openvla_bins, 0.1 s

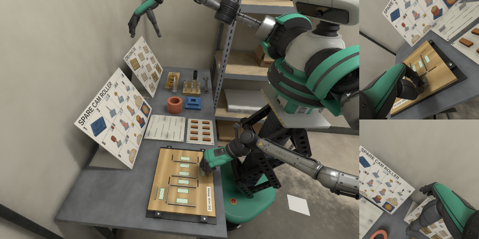R -148 -372 725, 0 74 67, -100 0 1, 96, tips 15 -12 123, 21 106 124, 4 106 125, -13 107 122, -28 104 102. L 120 202 690, -10 78 62, 99 10 5, 0, tips 15 -40 124, 22 -51 125, 7 -53 125, -10 -43 56, -22 -41 51. Base. Camera 657, 3 -73 -68

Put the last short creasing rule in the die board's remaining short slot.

128 128 128 128 128 128 255 128 128 128 128 128 128 128 128 128 128 128 128 128 128 128 128 129 128 129 128 128 0 128 128 128 128 128 128 128 128 128 128 128 128 128 128 128 128 128 128
